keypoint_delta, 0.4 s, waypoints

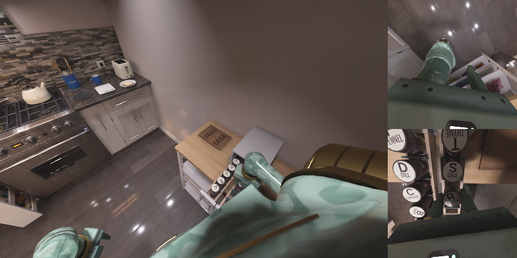R 240 656 261, 1 100 -1, 87 -1 -49, 40. L -336 643 16, 0 100 1, 6 -1 100, 71. Base. Head -31 45. Camera 1661, 0 70 71, 100 0 0

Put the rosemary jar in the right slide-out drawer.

R500514500508500496492500504 L500501500499500500501500500 B500500500 E501500
